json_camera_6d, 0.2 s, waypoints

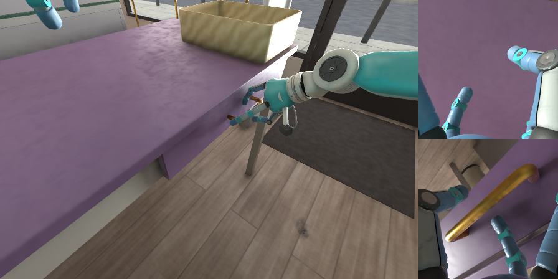R 110 -89 496, -59 14 80, -51 -83 -23, 38, tips 0 -37 123, 90 0 113, 0 15 125, -90 0 113. L -161 -144 196, 0 70 72, 26 69 -67, 60, tips 0 37 123, 96 0 108, 0 -37 123, -93 0 111. Base. Head 8 45. Camera 1019, 0 -71 -71
{"right": {"position": [0.110, -0.089, 0.496], "rotation": [-0.626, 0.543, -0.560, -0.513, -0.827, -0.230], "gripper": 0.038, "thumb": [0.000, -0.037, 0.123], "index": [0.090, 0.000, 0.113], "middle": [0.000, 0.015, 0.125], "ring": [-0.090, 0.000, 0.113]}, "left": {"position": [-0.161, -0.144, 0.196], "rotation": [0.967, -0.182, 0.181, 0.256, 0.693, -0.674], "gripper": 0.060, "thumb": [0.000, 0.037, 0.123], "index": [0.096, 0.000, 0.108], "middle": [0.000, -0.037, 0.123], "ring": [-0.093, 0.000, 0.111]}, "base": [0.000, 0.000, 0.000], "head": [0.141, 0.785]}

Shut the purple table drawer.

{"right": {"position": [0.115, -0.090, 0.490], "rotation": [-0.625, 0.543, -0.561, -0.513, -0.827, -0.229], "gripper": 0.036, "thumb": [0.000, -0.039, 0.123], "index": [0.090, 0.000, 0.113], "middle": [0.000, 0.011, 0.123], "ring": [-0.091, 0.000, 0.113]}, "left": {"position": [-0.161, -0.144, 0.196], "rotation": [0.967, -0.182, 0.181, 0.256, 0.693, -0.674], "gripper": 0.060, "thumb": [0.000, 0.036, 0.123], "index": [0.096, 0.000, 0.108], "middle": [0.000, -0.037, 0.123], "ring": [-0.096, 0.000, 0.108]}, "base": [0.000, 0.000, 0.000], "head": [0.141, 0.785]}
